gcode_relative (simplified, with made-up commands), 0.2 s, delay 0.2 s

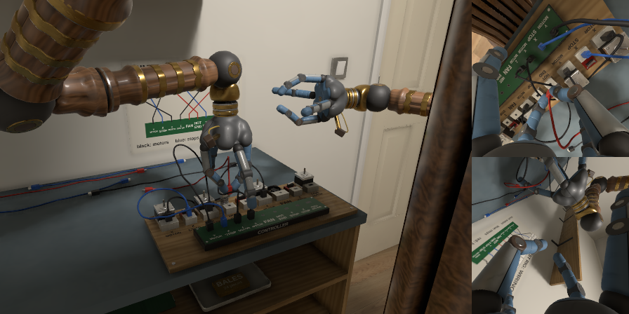R 583 -167 253, 33 94 0, 0 0 100, 24, tips 0 -22 179, 144 0 160, 0 22 179, -146 0 158. L 496 47 73, -9 0 -100, 0 100 0, 5, tips 0 11 179, 116 0 176, 0 -13 179, -116 0 176. Base. Camera -176 386 451, 82 -44 -37, -47 -88 1

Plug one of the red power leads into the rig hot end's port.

T1 G91 G1 X0.0 Y0.0 Z0.0 A0.0 B0.0 C0.0 S24.1
T2 G91 G1 X0.0 Y0.0 Z0.0 A0.0 B0.0 C0.0 S0.0
